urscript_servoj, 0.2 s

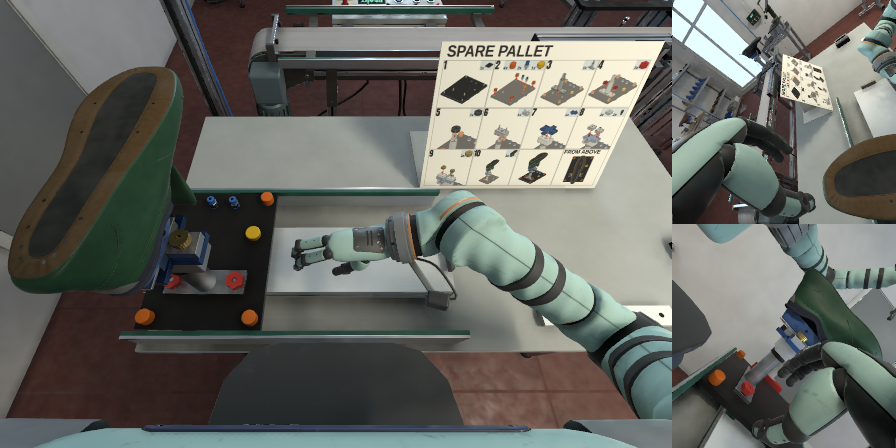R joints 25 36 -39 134 87 -60 -8, 279 25 175, 0 54 -84, 1 84 54, 51, tips 12 8 104, 18 71 106, 3 71 105. L joints 91 81 -41 94 152 -106 19, 457 251 479, 0 0 -100, -50 87 0, 46, tips 13 -10 105, 20 -68 106, 5 -69 105. Torso joints 257. Base. Head 0 54. Camera 120 1 586, 49 0 -87, 0 -100 0
servoj([0.4445, 0.6248, -0.6788, 2.3465, 1.5271, -1.0504, -0.1458]) # right
rq_move(94) # right
set_thumb([0.012, 0.008, 0.104]) # right
set_index([0.018, 0.071, 0.106]) # right
set_middle([0.003, 0.071, 0.105]) # right
servoj([1.5817, 1.4092, -0.7232, 1.6383, 2.6567, -1.8579, 0.3329]) # left
rq_move(109) # left
set_thumb([0.013, -0.010, 0.105]) # left
set_index([0.020, -0.068, 0.106]) # left
set_middle([0.005, -0.069, 0.105]) # left
set_torso([0.257])
set_base([0.000, 0.000, 0.0000])
set_head([0.0010, 0.9481])

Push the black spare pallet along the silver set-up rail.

halt
